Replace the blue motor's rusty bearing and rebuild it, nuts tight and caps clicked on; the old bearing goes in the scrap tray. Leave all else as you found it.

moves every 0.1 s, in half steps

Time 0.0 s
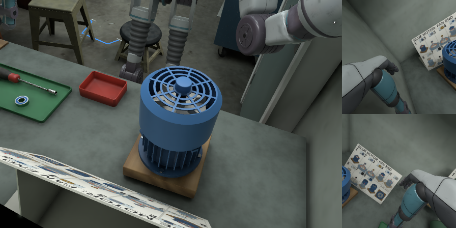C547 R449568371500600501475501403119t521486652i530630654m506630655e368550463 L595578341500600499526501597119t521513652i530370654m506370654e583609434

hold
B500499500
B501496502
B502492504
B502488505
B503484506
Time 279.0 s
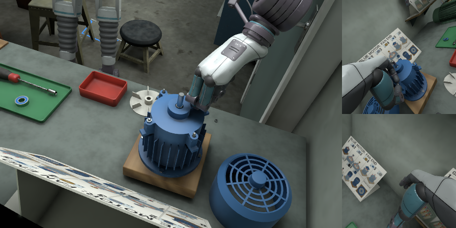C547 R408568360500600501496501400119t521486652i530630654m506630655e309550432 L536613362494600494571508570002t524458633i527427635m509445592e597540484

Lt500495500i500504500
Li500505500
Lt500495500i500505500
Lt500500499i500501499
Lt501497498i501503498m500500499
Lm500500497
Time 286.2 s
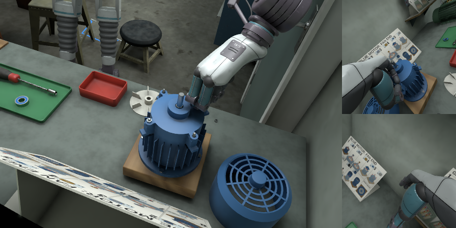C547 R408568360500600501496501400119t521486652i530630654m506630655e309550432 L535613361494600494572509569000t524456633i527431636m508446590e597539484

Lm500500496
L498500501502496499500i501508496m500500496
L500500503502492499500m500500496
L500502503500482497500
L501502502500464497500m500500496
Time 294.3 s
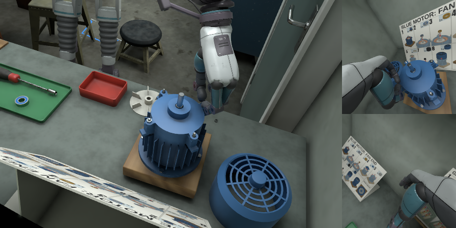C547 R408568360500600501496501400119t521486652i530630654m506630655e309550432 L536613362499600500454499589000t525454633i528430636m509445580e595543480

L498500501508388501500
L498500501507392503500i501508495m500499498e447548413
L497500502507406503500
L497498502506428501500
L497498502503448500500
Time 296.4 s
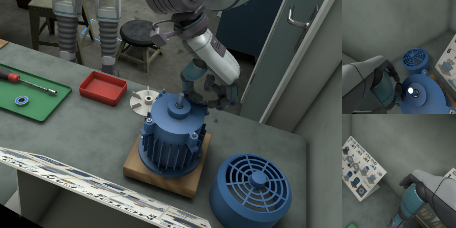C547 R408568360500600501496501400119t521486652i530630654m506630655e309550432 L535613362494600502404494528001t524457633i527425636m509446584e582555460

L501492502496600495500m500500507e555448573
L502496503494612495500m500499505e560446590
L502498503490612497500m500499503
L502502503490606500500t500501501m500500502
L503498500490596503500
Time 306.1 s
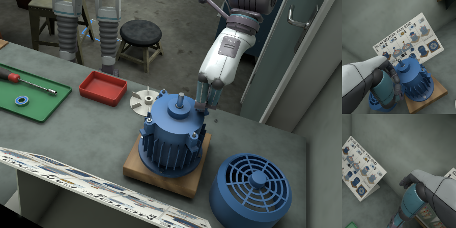C547 R408568360500600501496501400119t521486652i530630654m506630655e309550432 L535613362498600495529506596000t524454634i527430636m509445580e599536487

L501500502503442498500t501492496i501509496m500499499
L501498502503440498500i502509495
L500498503504426499500
L500500503507410500500e475530444
L498498501508398501500
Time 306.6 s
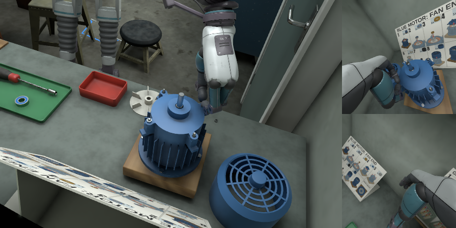C547 R408568360500600501496501400119t521486652i530630654m506630655e309550432 L536613362499600499464501593000t524454634i528430636m509444579e595541480

L498498501510390503500
L498498501508392504500e447546410
L497498502507404503500
L496498501506426501500
L496498501504446499500
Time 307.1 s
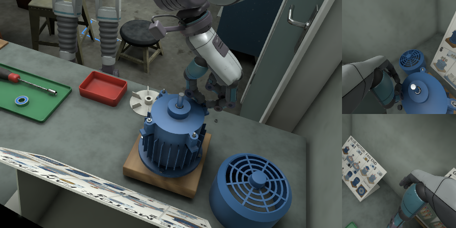C547 R408568360500600501496501400119t521486652i530630654m506630655e309551432 L536613362493600501405493530000t524454634i528430636m509444579e584552461

L497498502503466500500
L497498502
L496498501502498499500
hold
hold
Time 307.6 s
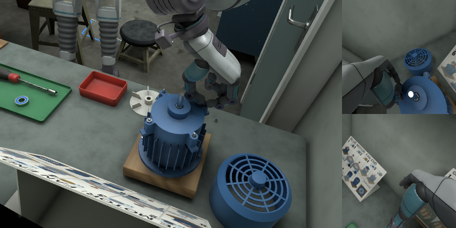C547 R408568360500600501496501400119t521486652i530630654m506630655e309550432 L535613362493600501401493515000t524454634i528430636m509444579e581554458

Lt501496498i501505498
Lt499500500i500501500
Lt500501500i500499500
hold
Lt500502500i500499499
Lt500502500i500499499
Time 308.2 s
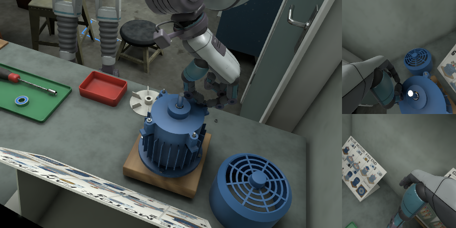C547 R408568360500600501496501400119t521486652i530630654m506630655e309550432 L535612362493600501401493515000t524455634i528428636m509444579e581554457

Lt500504500i499497499
hold
Lt500502500m500501503
Lm500501507
L500500500500504500500i500501500m500500507
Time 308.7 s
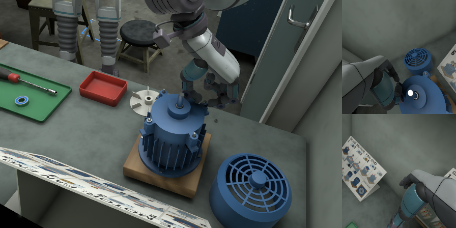C547 R408568360500600501496501400119t521486652i530630654m506630655e309550432 L535612362493600501401493515003t524459634i527425635m509445582e581554457

L500500500500510500500m500500508
L501498502499532498500m500500507e518480522
L503494500498568497500m500501506
L503490500496598495500m500500502
L502498503494612495500m500500501
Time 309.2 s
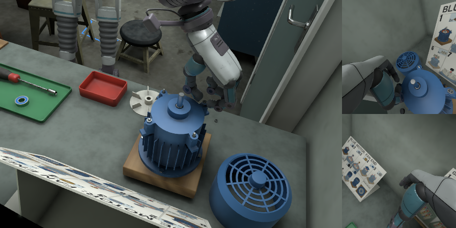C547 R408568360500600501496501400119t521486652i530630654m506630655e309550432 L535612362497600503419496559002t524459634i527426635m509446592e587548466

L504498502490612497500e555448593
L504498502490606500500m500500501
L501498502491598501500
L502500499492580503500
L503498498492566506500e516470536
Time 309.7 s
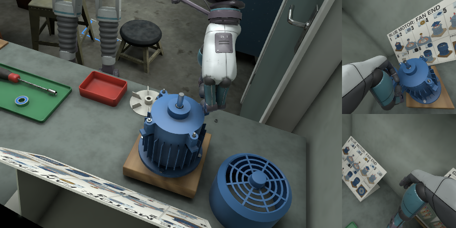C547 R408568360500600501496501400119t521486652i530630654m506630655e309550432 L536612362502600498498502600002t524459634i527426635m509445593e597538484

L502498499494560505500
L503498500495556504500
L502502499496554505500
L503502498496554505500
L502502496498552504500
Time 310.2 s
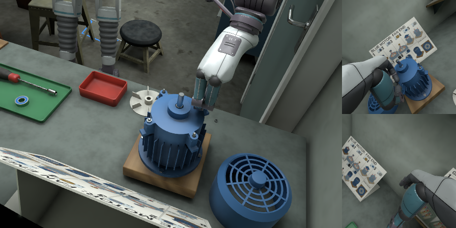C547 R408568360500600501496501400119t521486652i530630654m506630655e309550432 L536612362498600494549507587002t524459634i527426635m509445593e599535487

L500502497498546504500
L499502498500538503500
L499502498500524503500e495502486
hold
Li500499500
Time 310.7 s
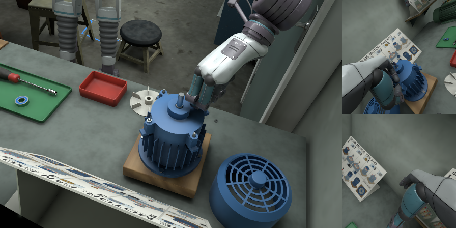C547 R408568360500600501496501400119t521486652i530630654m506630655e309550432 L536613361494600493571509569002t524459634i527426635m509445593e598536484

hold
Lt500498499i500501500
Lt500495499i500504500
Lt500495500
Lt500496500i500505500
L500500500t501501500i501505500
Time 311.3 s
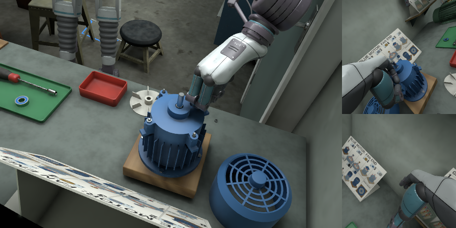C547 R408568360500600501496501400119t521486652i530630654m506630655e309550432 L535613361494600494571509570000t524455634i527430636m509445593e597537484

Lt501498499i501502499
Lt501495497i501504497m500500496
Lt501491495i501507495
Lt501492496m500500496
Lt501491496m500500496
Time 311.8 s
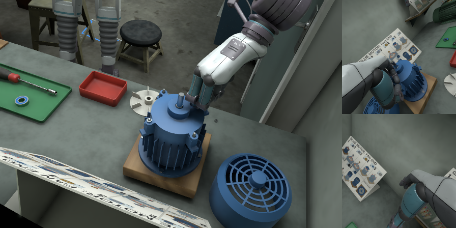C547 R408568360500600501496501400119t521486652i530630654m506630655e309550432 L535613361494600494571509570000t524455633i527430635m509445589e597537484

Lm500500496
L501500502502494499500m500500496
L501500502502486499500i502508496m500500496
L501500502502472499500
L501500502502458499500m500500496
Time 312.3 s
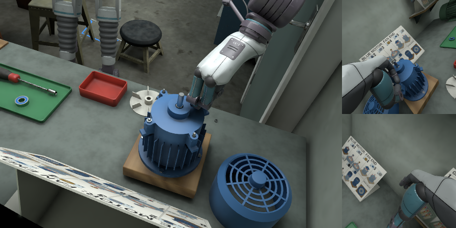C547 R408568360500600501496501400119t521486652i530630654m506630655e309550432 L535613362495600495563507577000t523455633i528430636m509445583e598536485

L501502502502450499500
L501502502502448499500
L501502502502446499500m500499498
L501502502502444499500
L501502502503444498500
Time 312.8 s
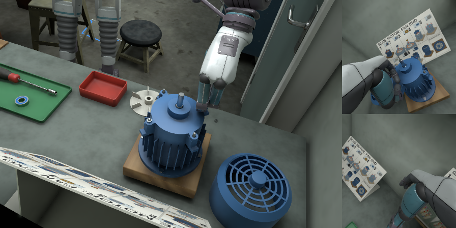C547 R408568360500600501496501400119t521486652i530630654m506630655e309550432 L535613362498600495519505598000t523454633i528430636m509444579e599535487

L501500502503442498500
L501500502506428498500
L500500500507412500500
L498500501508400501500
L498500501508390501500
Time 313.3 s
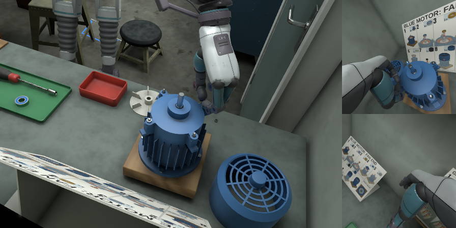C547 R408568360500600501496501400119t521486652i530630654m506630655e309550432 L536613362498600500449499586000t523454633i528430636m509444579e594543476

L498500501507390503500e447544410
L497500502507402503500
L496500501506422501500
L496500501504444499500
L497500502503466500500t503493496i501509495
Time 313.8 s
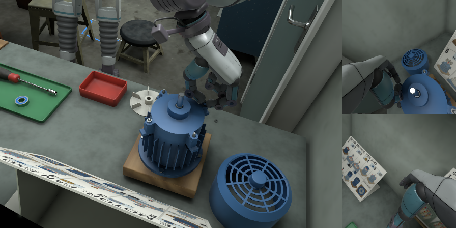C547 R408568360500600501496501400119t521486652i530630654m506630655e309550432 L536612362493600501403493522000t523454633i528430636m509444579e582552459

L497500502502484499500
L496500501
hold
hold
Lt501496498i501505497
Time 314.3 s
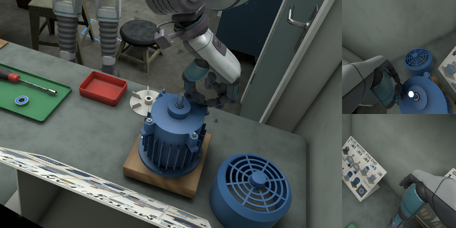C547 R408568360500600501496501400119t521486652i530630654m506630655e309550432 L535612362493600501401493515000t525454633i528430636m509444579e581553457

Lt500499500i500501500
Lt500501500i500499500
hold
Lt500502500i500499500
Lt500502500i500499500
Lt500503500i500497500
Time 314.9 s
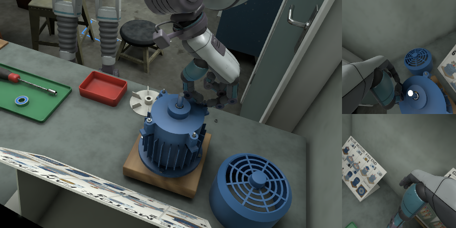C547 R408568360500600501496501400119t521486652i530630654m506630655e309550432 L535612362493600501401493515000t524456633i528427636m509444579e581553457

Lt500502500
hold
Li499500499m500501506
L500500500500504500500m500502509
L500500500500510500500m500501510
L502498499500530500500m500500507e518480519
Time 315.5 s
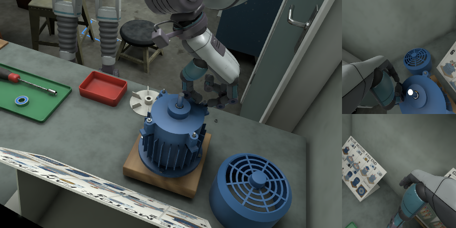C547 R408568360500600501496501400119t521486652i530630654m506630655e309550432 L535613362494600501402493518002t524458633i527426635m509446587e581553458

L503494500498566497500m500500505
L504492502496594495500
L504496505494610495500m500500502
L502498503492614496500e555448593
L501500502490608500500
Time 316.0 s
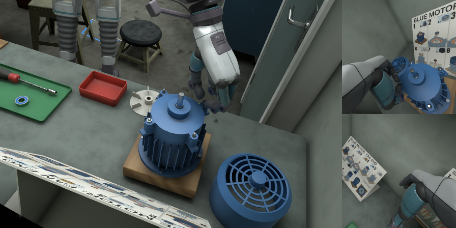C547 R408568360500600501496501400119t521486652i530630654m506630655e309550432 L536612362501600502448499586002t524458633i527426635m509446592e593543474

L501500502490598503500
L503500500492582503500
L503498500494566505500
L502500499495560506500e511476522
L503502500496558505500
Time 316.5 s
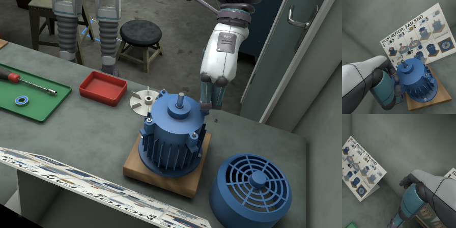C547 R408568360500600501496501400119t521486652i530630654m506630655e309550432 L535612362500600496520504598002t524458633i527426635m509446592e599535487

L502500499495554504500
L502502499496552505500
L502504499498552504500
L502504499498548504500
L499506498500540503500
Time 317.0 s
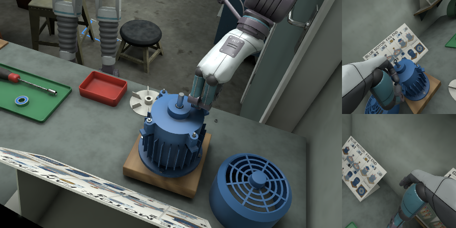C547 R408568360500600501496501400119t521486652i530630654m506630655e309551432 L536612362496600493563508577002t524458633i527426635m509446592e598535485

L499504498501526502500
L499502498501510502500
hold
L498500501
Lt500499500i500500501
Lt500495500i501504501
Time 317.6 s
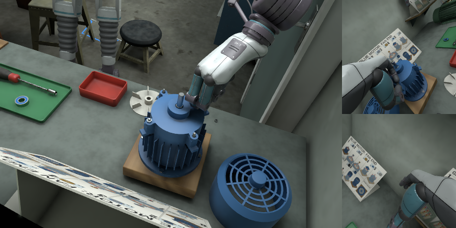C547 R408568360500600501496501400119t521486652i530630654m506630655e309551432 L536613362494600494571508570001t524458633i527426635m509446592e598537484

hold
Lt500495500i501505500
Lt500501500i500506500
Lt500498498i500503498
Lt500497497i500503497m500500497
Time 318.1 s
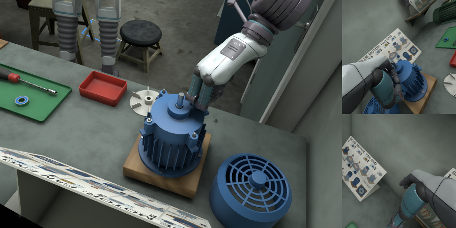C547 R408568360500600501496501400119t521486652i530630654m506630655e309551432 L535613361494600494571508570000t524455634i527431636m509446592e597537483

Lt501493497i501505497m500500496
hold
L501498502500494500500i501506497m500500496
L501500502500488500500t500495498i501505498m500500496
L503500500502474499500m500500496
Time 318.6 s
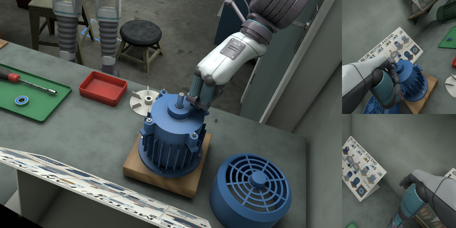C547 R408568360500600501496501400119t521486652i530630654m506630655e309551432 L535613361494600494566508574000t524454634i527430636m509446586e598536484

L503500500502458499500t501494497i501506497m500500496
L501500502502450499500t501493496i501507496m500500496
L501500502502450499500t501492496i502508496m500500496
L501500502503448498500i502509495
L501500502503444498500t501491496i502510495m500499498
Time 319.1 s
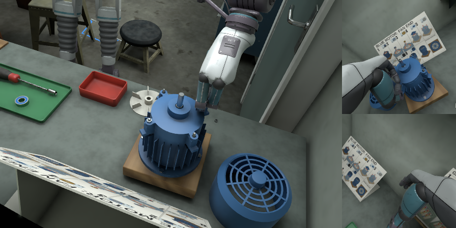C547 R408568360500600501496501400119t521486652i530630654m506630655e309551432 L536613362498600495526505596000t524454633i528430636m509446580e599535487

L500500503503444498500m500499498
L501500502503444498500
L501500502504432499500m500499499
L498502501507416500500
L498500501509402499500e467532427
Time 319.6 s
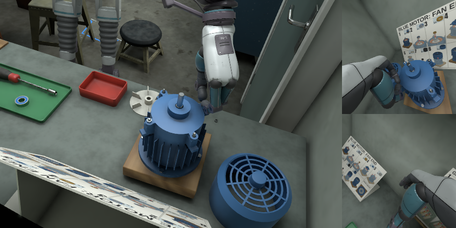C547 R408568360500600501496501400119t521486652i530630654m506630655e309550432 L536613362498600499461500592000t525453634i528430637m509444578e596540481

L498500501508392501500
L498500501510390503500
L497500502508400501500
L497500502506418501500e453532431
L496500501506440501500
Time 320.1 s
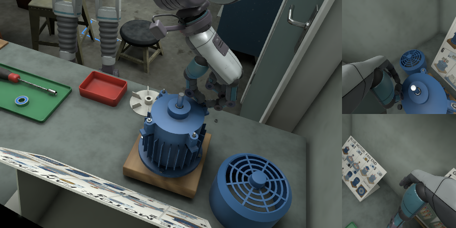C547 R408568360500600501496501400119t521486652i530630654m506630655e309550432 L536612362493600500404493528000t525454634i528430636m509444578e585549461

L496500501504460499500
hold
L497500502502496499500
hold
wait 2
L496500501t501494497i501506497
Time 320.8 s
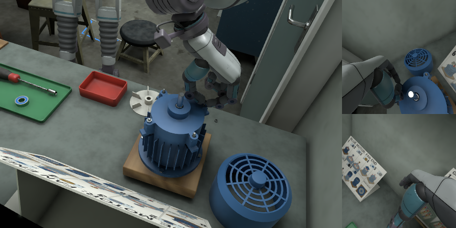C547 R408568360500600501496501400119t521486652i530630654m506630655e309550432 L536612362494600501401494515000t525454634i528430637m509444578e581552457

L496500501501500502500t500499499i500502499
Lt500501500i500499500
hold
Lt500501500i500499500
Lt500502500i500499500
